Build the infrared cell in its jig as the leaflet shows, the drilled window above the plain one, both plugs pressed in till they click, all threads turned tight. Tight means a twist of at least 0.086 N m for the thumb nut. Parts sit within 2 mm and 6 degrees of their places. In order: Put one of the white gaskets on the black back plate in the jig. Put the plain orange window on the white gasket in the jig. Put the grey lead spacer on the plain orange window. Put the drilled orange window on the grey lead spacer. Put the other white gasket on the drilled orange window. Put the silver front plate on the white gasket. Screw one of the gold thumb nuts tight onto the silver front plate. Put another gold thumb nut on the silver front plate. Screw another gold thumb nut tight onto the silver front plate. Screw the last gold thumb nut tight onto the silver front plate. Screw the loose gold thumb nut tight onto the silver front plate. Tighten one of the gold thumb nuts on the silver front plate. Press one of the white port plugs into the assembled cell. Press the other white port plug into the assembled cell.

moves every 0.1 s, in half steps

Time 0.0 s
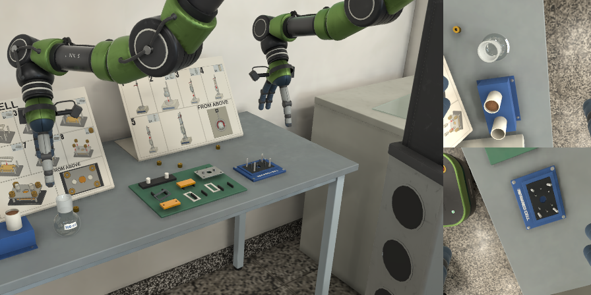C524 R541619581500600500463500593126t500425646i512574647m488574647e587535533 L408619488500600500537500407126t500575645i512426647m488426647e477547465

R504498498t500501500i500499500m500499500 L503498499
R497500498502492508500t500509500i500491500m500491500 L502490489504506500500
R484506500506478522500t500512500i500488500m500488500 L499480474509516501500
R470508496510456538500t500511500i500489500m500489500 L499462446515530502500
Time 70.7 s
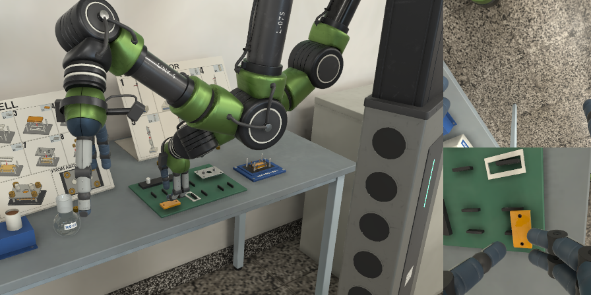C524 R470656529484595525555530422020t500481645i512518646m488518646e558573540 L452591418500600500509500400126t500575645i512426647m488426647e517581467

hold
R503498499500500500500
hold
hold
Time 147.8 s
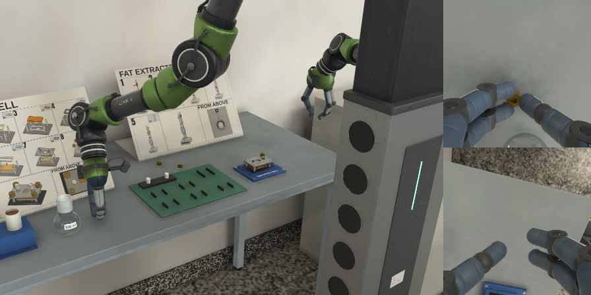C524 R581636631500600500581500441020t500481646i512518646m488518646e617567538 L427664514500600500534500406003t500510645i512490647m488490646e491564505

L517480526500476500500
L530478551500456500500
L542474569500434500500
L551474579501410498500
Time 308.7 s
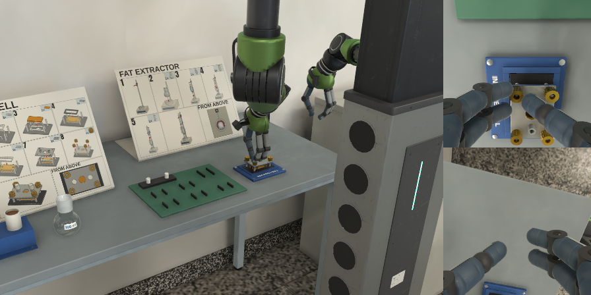C524 R581636631500600500581500441020t500481646i512518646m488518646e617567538 L528656586501600499443501582009t500513645i512487646m488488646e521569492

L498498499502362501500t500501500
L498498499501356503500t500501500
L499498497501354503500
L502498497499356502500
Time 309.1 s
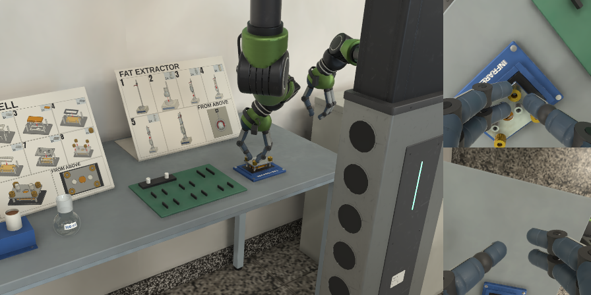C524 R581636631500600500581500441020t500481646i512518646m488518646e617567538 L528656586500600501403500522010t500514645i512487646m488487646e524569504

L501498494499356502500
L501498494497356501500
L501498494498356499500
L503498495498354499500
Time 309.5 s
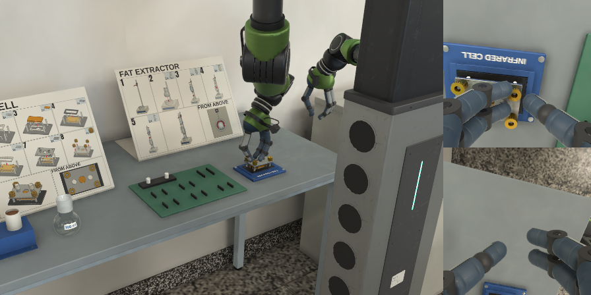C524 R581636631500600500581500441020t500481646i512518646m488518646e617567538 L528656586499600501426500433010t500514645i512487646m488487646e526566518

L505498496498354499500
L505498496498356499500
L505498496499356497500
L504498498499356497500
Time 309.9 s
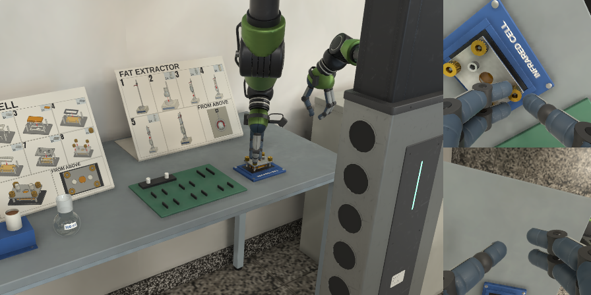C524 R581636631500600500581500441020t500481646i512518646m488518646e617567538 L529656586498600501502501400010t500514645i512487646m488487646e524565524

L504498498499356497500
L503498499501356498500
L503498499501356498500
L503500499501354498500
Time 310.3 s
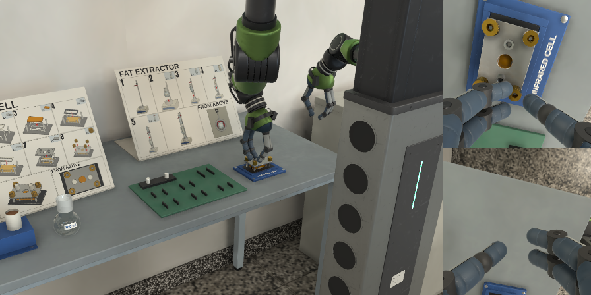C524 R581636631500600500581500441020t500481646i512518646m488518646e617567538 L529656586498600500577501436010t500514645i512487646m488487646e520566519

L502500501503354499500
L502500501503356499500
L502498501503356499500
L502498501503356499500
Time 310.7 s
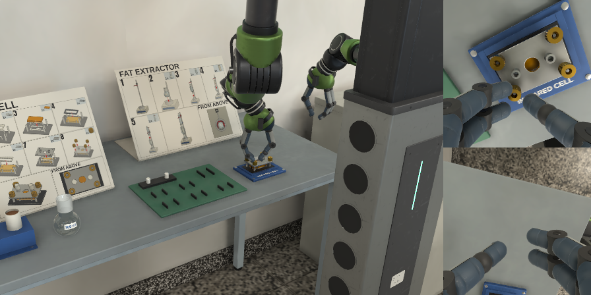C524 R581636631500600500581500441020t500481646i512518646m488518646e617567538 L530656586499600498599501517010t500514645i512487646m488487646e520569506

L499498502504356500500
L497498501504360500500
L499498502506374501500
L499498502506390501500
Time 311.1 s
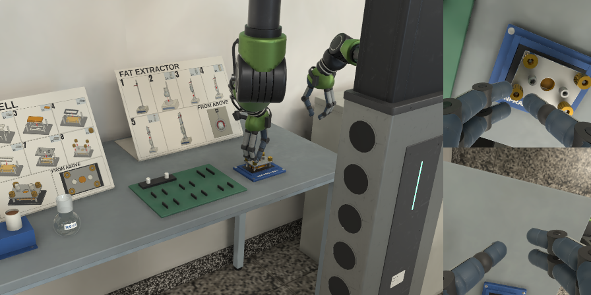C524 R581636631500600500581500441020t500481646i512518646m488518646e617567538 L529656586500600498556502583010t500514645i512487646m488487646e521569493

L499498502505404503500
L499502502504428500500
L501508503504458500500t500499500
L502512501t500495500i500504500m500504500
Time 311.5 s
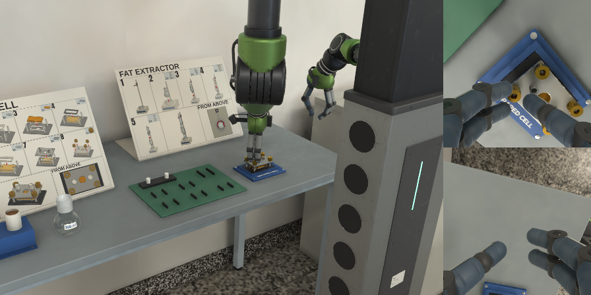C524 R581636631500600500581500441020t500481646i512518646m488518646e617567538 L529657587500600500521500598010t500514645i512487646m488487646e521569489

L501510498
Lt500495500m500505500
Lt500495500i500504500m500505500
Lt500499500i500504500m500505500
Lt500501500
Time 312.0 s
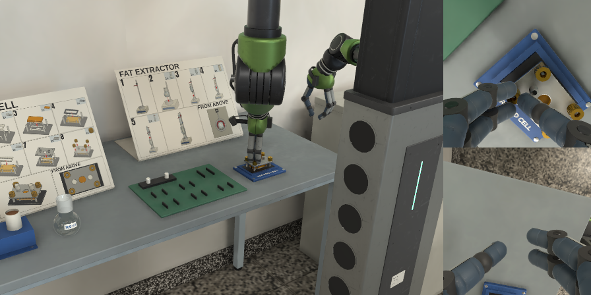C524 R581636631500600500581500441020t500481646i512518646m488518646e617567538 L529657587499600500520500598000t500509646i512491646m488492647e521569490

Li500505500
Lt500496498i500501499
Lt500492497i500503498m500504498
hold
Lm500504498
hold
Lt500495498i500503499m500505498
Lt500495498i500504499
Lt500494498m500506497
hold
